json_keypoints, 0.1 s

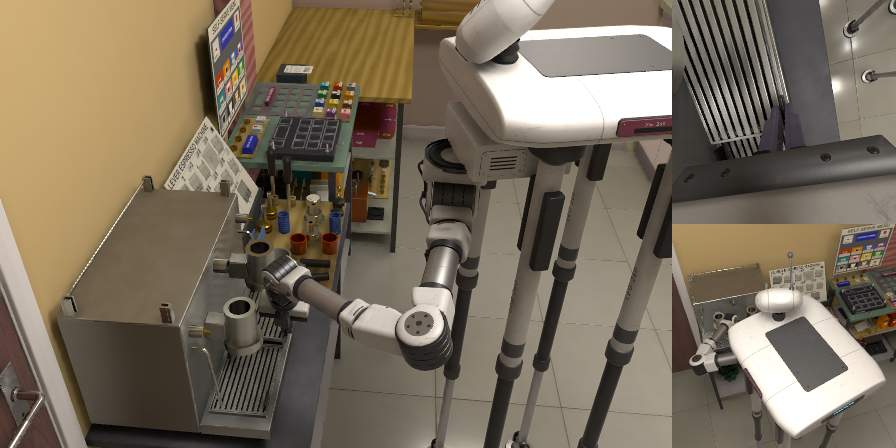R 608 -10 111, -3 -28 -96, -96 27 -5, 5. Base. Camera 651 1141 1211, -11 -81 -57, -99 14 0
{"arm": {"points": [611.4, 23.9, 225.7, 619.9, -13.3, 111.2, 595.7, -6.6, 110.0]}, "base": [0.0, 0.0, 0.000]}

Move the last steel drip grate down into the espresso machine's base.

{"arm": {"points": [622.2, 14.3, 216.0, 629.5, -24.3, 102.2, 610.2, -19.2, 101.0]}}
